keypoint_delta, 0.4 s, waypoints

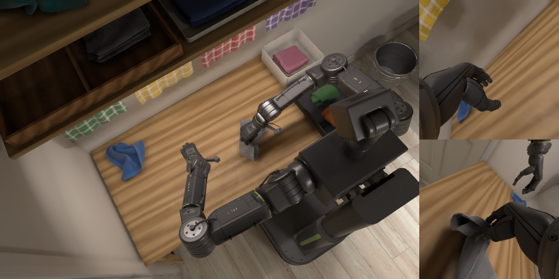R 42 1365 526, 0 100 0, -89 0 -46, 0, tips 17 38 103, 20 52 107, 2 46 105, -11 40 103, -23 42 92. L -193 1320 455, -5 99 9, 44 11 -89, 42, tips 12 -12 104, 18 -67 105, 3 -67 105, -10 -67 102, -23 -69 92. Base. Camera 2288, -9 93 36, 100 10 0

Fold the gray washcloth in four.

R481540476498501502500501498t501526484i496475489m502491495r500500500l500500500 L500500500501500500501500500t500500500i500500500m500500500r500500500l500500500
